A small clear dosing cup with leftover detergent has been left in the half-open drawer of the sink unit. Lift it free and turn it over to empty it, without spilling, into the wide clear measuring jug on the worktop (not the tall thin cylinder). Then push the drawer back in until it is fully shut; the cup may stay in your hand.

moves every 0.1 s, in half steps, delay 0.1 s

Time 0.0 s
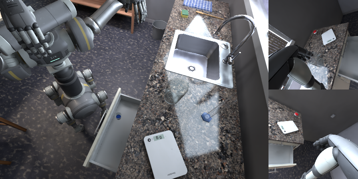C558 R432569333500600500558500419081t513490603i518589604m503590605r489590602l476588586e361563311 L500584402500600500442500581080t513510603i518411604m503411605r489410602l476412586e485597475

hold
L502502499
L505508494
L512518483498498501500e502502499
L521530471498498504500e503504500
L528542464496498505500e504506499
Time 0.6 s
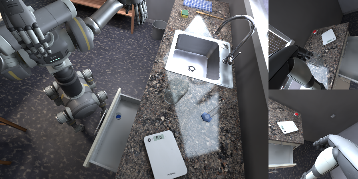C558 R432569333500600500558500419081t513490603i518589604m503590605r489590602l476588586e361563311 L502587399499600499441500581080t513510603i518411604m503411605r489410602l476412586e486598475

L533556457495498506500e507512500
L535570450495496506500e507514500
L536584445495498506500e509514498
L533594444493498508500e509516498
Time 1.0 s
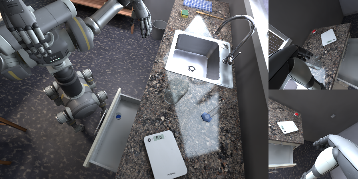C558 R432569333500600500558500419081t513490603i518589604m503590605r489590602l476588586e361563311 L508600389495600496440500580080t513510603i518411604m503411605r489410602l476412586e487600475

L525604448492500509500e510520500
L518610451491502512500e510522500
L509614455490502513500e508520501
L498616458490502513500e508520501
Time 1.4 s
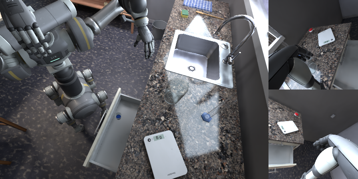C558 R432569333500600500558500419081t513490603i518589604m503590605r489590602l476588586e361563311 L513622378487599491440499580080t513510603i518411604m503410605r489410602l476412586e489604474

L486610465490504513500
L479604473489504516500
L473594478489504516500
L469580483491504515500e504516499
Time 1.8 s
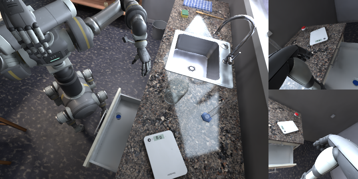C558 R432569333500600500558500419081t513490603i518589604m503590605r489590602l476588586e361563311 L510645371476596484443499582080t513510603i518411604m503410605r489410602l476412586e491608474

L469566489491504512500e503516500
L473552491493502510500e503512500
L478538494495502509500e503508500
L485524497e503506500
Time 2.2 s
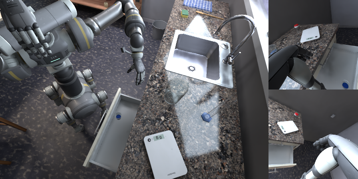C558 R432569333500600500558500419081t513490603i518589604m503590605r489590602l476588586e361563311 L503658368467592479445499583080t513510603i518411604m503410605r489410602l476412586e491611474

L492510499497500502500
L497504500
L500500500500500500500
hold
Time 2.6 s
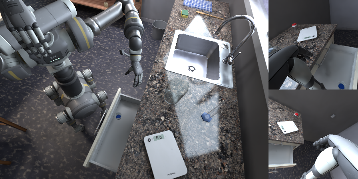C558 R432569333500600500558500419081t513490603i518589604m503590605r489590602l476588586e361563311 L501661368465591478445499583080t513510603i518411604m503410605r489410602l476412586e491611475

hold
hold
L496514495498500501500
L491530489497500502500
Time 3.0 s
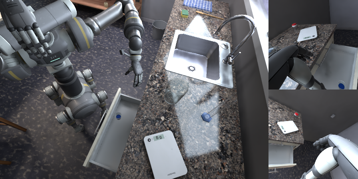C558 R432569333500600500558500419081t513490603i518589604m503590605r489590602l476588586e361563311 L501661368465591478445499583080t513510603i518411604m503410605r489410602l476412586e492611474

L482554483495500504500
L476574478492500506500
L467586477489502509500
L463592481487504510500
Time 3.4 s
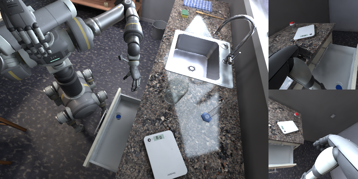C558 R432569333500600500558500419081t513490603i518589604m503590605r489590602l476588586e361563311 L497673364462589474445501584080t513510603i518411604m503410605r489410602l476412586e496616470

L463596488486504508500
L468598494483504508500
L479600499482504509500
L493600500481504512500
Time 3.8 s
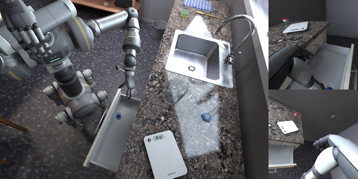C558 R432569333500600500558500419081t513490603i518589604m503590605r489590602l476588586e361563311 L489694361455582466448507585080t513510603i518411604m503410605r489410602l476412586e500627466

L502588499483506511500
L506574498489508509500
L509566495492508506500
L511574484496510508500
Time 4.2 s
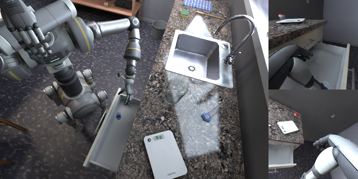C558 R432569333500600500558500419081t513490603i518589604m503590605r489590602l476588586e361563311 L489711361447575459451512586080t513510603i518411604m503410605r489410602l476412586e503637461

L508588474500512510500
L503592465503514510500
L499584460503514508500
L498566464505510506500
